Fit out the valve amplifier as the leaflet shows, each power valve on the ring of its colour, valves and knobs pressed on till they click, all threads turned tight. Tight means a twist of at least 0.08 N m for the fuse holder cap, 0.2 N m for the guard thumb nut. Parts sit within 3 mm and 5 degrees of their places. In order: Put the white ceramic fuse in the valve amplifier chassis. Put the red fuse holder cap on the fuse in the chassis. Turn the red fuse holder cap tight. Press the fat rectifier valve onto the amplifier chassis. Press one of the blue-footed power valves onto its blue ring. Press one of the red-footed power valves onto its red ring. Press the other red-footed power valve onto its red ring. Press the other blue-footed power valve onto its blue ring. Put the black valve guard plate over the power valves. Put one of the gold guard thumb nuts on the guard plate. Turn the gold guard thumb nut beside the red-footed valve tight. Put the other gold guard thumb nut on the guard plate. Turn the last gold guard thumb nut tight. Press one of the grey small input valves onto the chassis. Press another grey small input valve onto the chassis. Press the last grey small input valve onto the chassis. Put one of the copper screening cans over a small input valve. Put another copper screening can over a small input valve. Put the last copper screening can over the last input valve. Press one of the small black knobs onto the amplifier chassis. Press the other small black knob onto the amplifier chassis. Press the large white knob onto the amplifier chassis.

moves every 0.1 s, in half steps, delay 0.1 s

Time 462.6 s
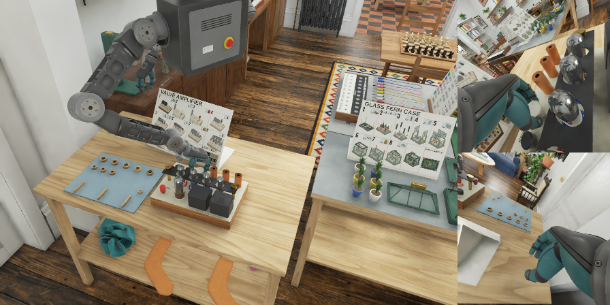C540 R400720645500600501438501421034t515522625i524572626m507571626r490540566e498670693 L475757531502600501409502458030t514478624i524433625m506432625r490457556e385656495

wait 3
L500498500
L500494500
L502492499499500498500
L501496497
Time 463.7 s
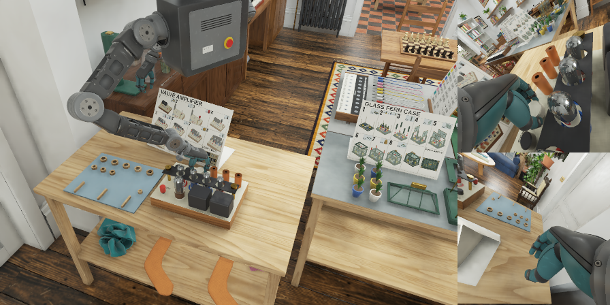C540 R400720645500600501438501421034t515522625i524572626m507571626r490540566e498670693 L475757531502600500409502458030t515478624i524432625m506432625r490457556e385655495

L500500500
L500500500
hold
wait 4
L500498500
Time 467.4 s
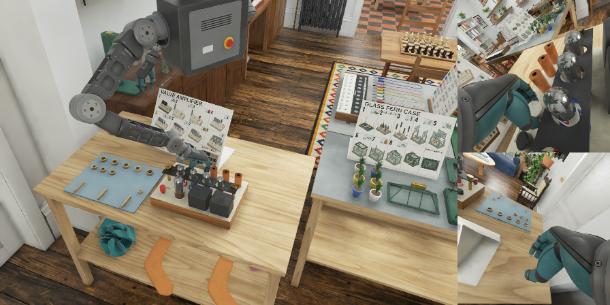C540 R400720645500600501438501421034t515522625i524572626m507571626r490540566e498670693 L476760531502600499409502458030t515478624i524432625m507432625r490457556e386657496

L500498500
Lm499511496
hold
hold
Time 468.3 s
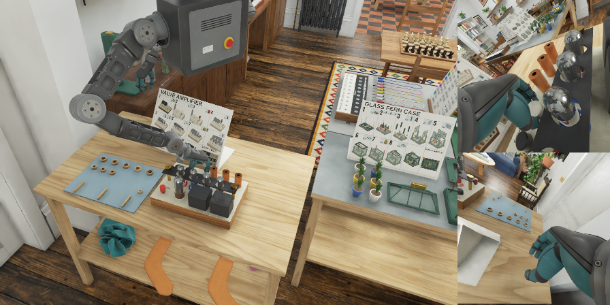C540 R400720645500600501438501421034t515522625i524572626m507571626r490540566e498670693 L476760531502600499409502458030t516477624i523432625m507432625r490457556e386657496

L500502500
L500504500
L500506500i497519494m500519492
L498510501
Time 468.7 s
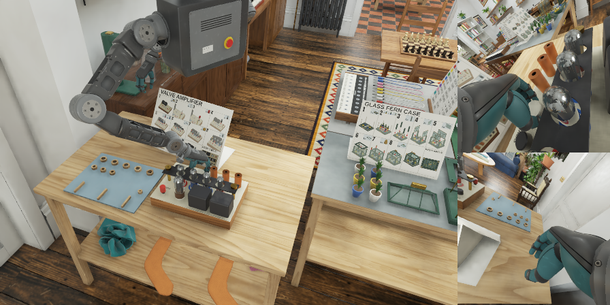C540 R400720645500600501438501421034t515522625i524572626m507571626r490540566e498670693 L476760531502600499409502458029t516477624i524432625m506432625r490457556e386657496

L497514499
L497518499
L501500502500500500500
hold
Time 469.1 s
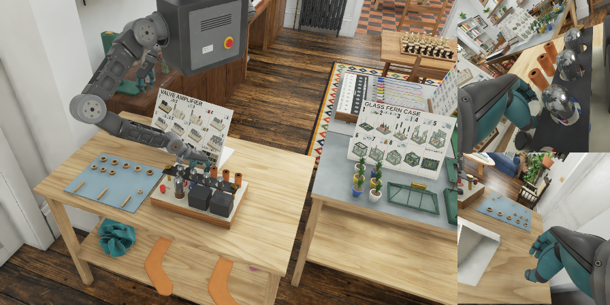C540 R400720645500600501438500421034t515522625i524572626m507571626r490540566e498670693 L476760531503600499409502458029t516477624i523433625m507432625r490457556e386658496

L502500499
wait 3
Lt503468489i498516495m499516494
Lt501486497i499507498m499507498
Lt500501500i500499500m500499500
Lt500503500i500497500m500497500
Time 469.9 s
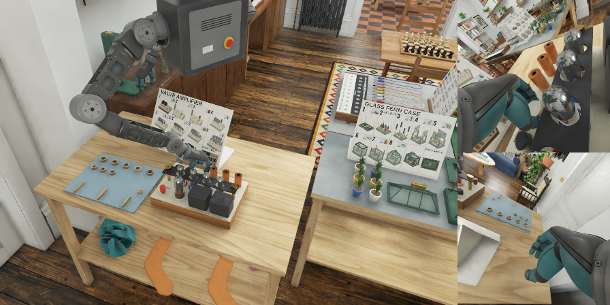C540 R400720645500600501438501421034t515522625i524572626m507571626r490540566e498670693 L476760531502600499409502458031t516478624i524432625m506432625r490457556e386657496

Lt500504500i500495500m501496500
Lt500508500i500490500m500490500r500502504
Lt500506500i500492500m500492500r500501505
Lt500503500i500496500m499496500r500501505
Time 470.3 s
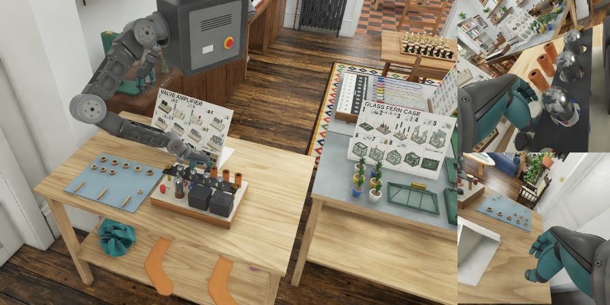C540 R400720645500600501438501421034t515522625i524572626m507571626r490540566e498670693 L476760530503600499409502458046t515484624i524424626m507423626r490458558e386657496

Lr500501505
Lt500499500r500501505
hold
hold
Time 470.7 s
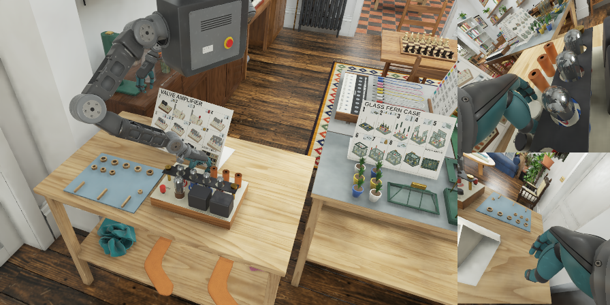C540 R400720645500600501438501421034t515522625i524572626m507571626r490540566e498670693 L476760530503600499409502458049t515485624i524422626m506422626r490459565e386657496

L500492500
L498480501
L498458501
L498438501
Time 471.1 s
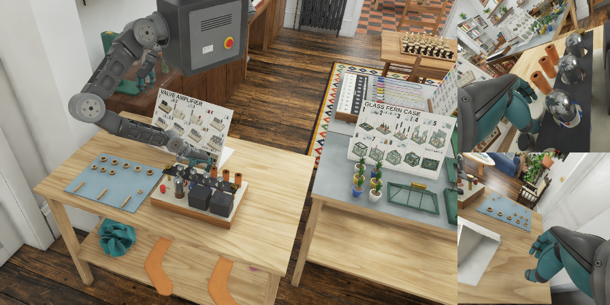C540 R400720645500600501438501421034t515522625i524572626m507571626r490540566e498670693 L476757531503600499409502458048t515485624i524422626m506422626r490459566e385656495

L499410498
L499392498
L497388499
L497396502
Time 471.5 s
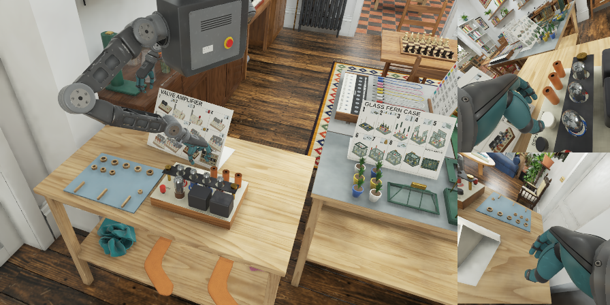C540 R400720645500600501438500421034t515522625i524572626m507571626r490540566e498670693 L475738530503600499409502458048t515485624i524422626m506422626r490459566e380646493

L498422501
L500450500
L501476502
L500492500
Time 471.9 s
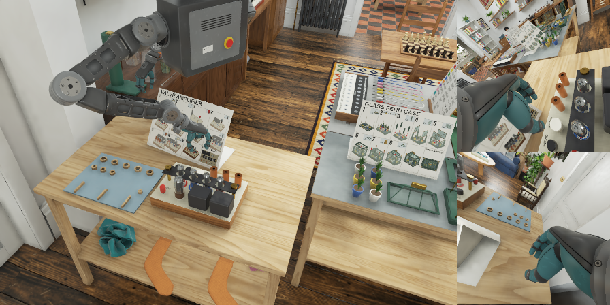C540 R400720645500600501438500421034t515522625i524572626m507571626r490540566e498670693 L475723531503600499409502458048t515485624i524422626m506422626r490459566e376637492

hold
hold
hold
hold
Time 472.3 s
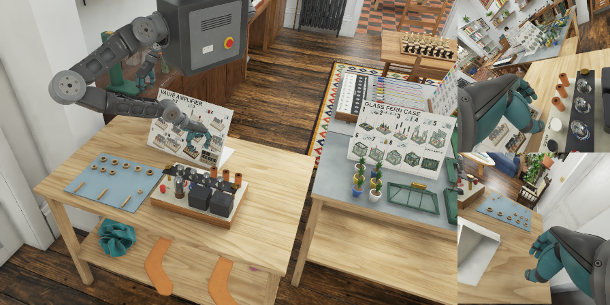C540 R400720645500600501438501421034t515522625i524572626m507571626r490540566e498670693 L475723531503600499409502458048t515485624i524422626m506422626r490459566e376636492

hold
hold
hold
hold
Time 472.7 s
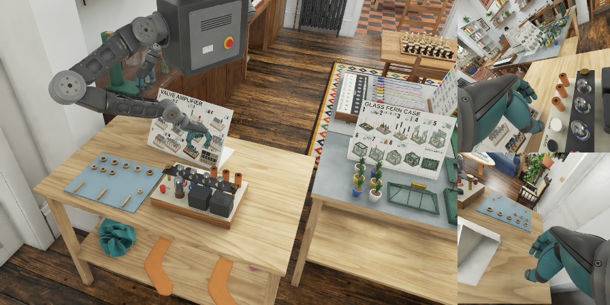C540 R400720645500600501438501421034t515522625i524572626m507571626r490540566e498670693 L475723531503600499409502458048t515485624i524422626m506422626r490459566e376636492

hold
hold
hold
hold
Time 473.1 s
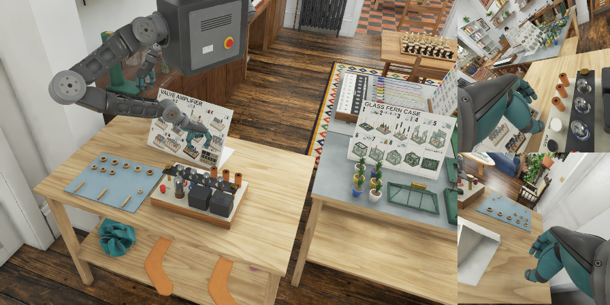C540 R400720645500600501438501421034t515522625i524572626m507571626r490540566e498670693 L475723531503600499409502458048t515485624i524422626m506422626r490459566e376636492

done
